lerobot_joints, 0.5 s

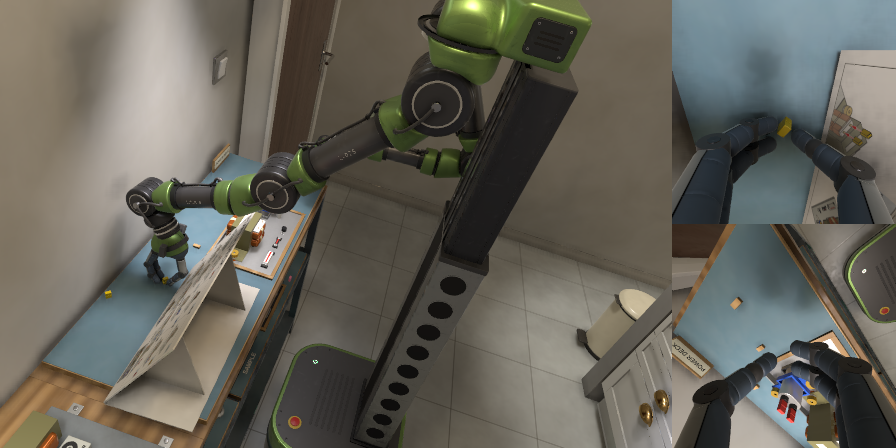R joints 1 -37 123 -35 -36 -124, 359 -261 143, 34 0 -94, -79 54 -29, 13, tips 0 -16 146, 12 15 147, -12 14 146. L joints -1 35 34 -5 -105 3, 580 241 44, 7 12 -99, -100 1 -7, 13, tips 0 16 146, 12 -15 147, -12 -14 147. Torso joints 832. Base. Camera 132 1035 1021, 6 -78 -62, -95 -24 21
{"right_j1.pos": 0.8, "right_j2.pos": -36.9, "right_j3.pos": 123.3, "right_j4.pos": -35.1, "right_j5.pos": -36.2, "right_j6.pos": -124.4, "right_grip.pos": 10, "right_thumb_x.pos": 0.0, "right_thumb_y.pos": -15.8, "right_thumb_z.pos": 145.9, "right_index_x.pos": 11.5, "right_index_y.pos": 14.9, "right_index_z.pos": 147.0, "right_middle_x.pos": -11.5, "right_middle_y.pos": 14.1, "right_middle_z.pos": 146.4, "left_j1.pos": -0.7, "left_j2.pos": 35.0, "left_j3.pos": 34.0, "left_j4.pos": -5.3, "left_j5.pos": -105.0, "left_j6.pos": 3.0, "left_grip.pos": 11, "left_thumb_x.pos": 0.0, "left_thumb_y.pos": 15.9, "left_thumb_z.pos": 145.8, "left_index_x.pos": 11.5, "left_index_y.pos": -14.9, "left_index_z.pos": 147.1, "left_middle_x.pos": -11.5, "left_middle_y.pos": -14.4, "left_middle_z.pos": 146.7, "t1.pos": 832.4, "forward.pos": 0.0, "left.pos": 0.0, "turn_left.pos": 0.0}

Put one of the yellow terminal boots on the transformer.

{"right_j1.pos": 0.8, "right_j2.pos": -36.9, "right_j3.pos": 123.3, "right_j4.pos": -35.1, "right_j5.pos": -36.2, "right_j6.pos": -124.5, "right_grip.pos": 10, "right_thumb_x.pos": 0.0, "right_thumb_y.pos": -16.1, "right_thumb_z.pos": 145.7, "right_index_x.pos": 11.5, "right_index_y.pos": 15.5, "right_index_z.pos": 147.0, "right_middle_x.pos": -11.5, "right_middle_y.pos": 14.6, "right_middle_z.pos": 147.0, "left_j1.pos": -0.7, "left_j2.pos": 35.3, "left_j3.pos": 33.3, "left_j4.pos": -5.3, "left_j5.pos": -104.6, "left_j6.pos": 3.0, "left_grip.pos": 1, "left_thumb_x.pos": 0.0, "left_thumb_y.pos": 9.9, "left_thumb_z.pos": 145.8, "left_index_x.pos": 11.5, "left_index_y.pos": -8.9, "left_index_z.pos": 147.1, "left_middle_x.pos": -11.5, "left_middle_y.pos": -9.4, "left_middle_z.pos": 146.7, "t1.pos": 832.5, "forward.pos": -0.1, "left.pos": 0.0, "turn_left.pos": 0.0}
